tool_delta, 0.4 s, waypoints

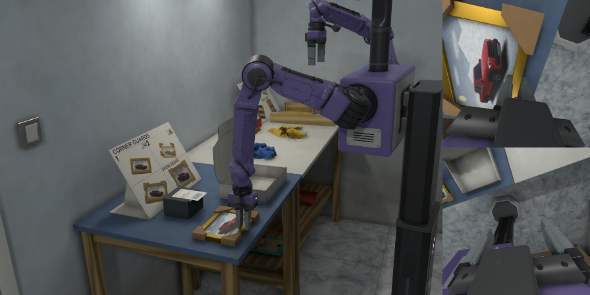R 381 240 1836, 0 100 0, 53 0 85, 94. L 40 731 1369, 0 100 0, 90 0 -44, 18. Base. Camera 757, -2 31 95, 100 5 0

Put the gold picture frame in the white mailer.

R500500500 L538497437500500500482 B500500500
